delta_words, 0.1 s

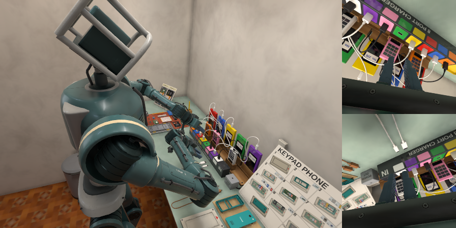R 164 670 729, 67 70 23, -18 -14 97, 16. L 194 625 891, 67 71 23, -52 22 83, 22. Base. Camera 1584, 1 51 86, 100 -3 0

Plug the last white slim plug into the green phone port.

R left 1 down 33 away 8 tipnear 7 ccw 7 tipright 2 L right 1 down 1 away 8 tipaway 10 cw 10 tipleft 3
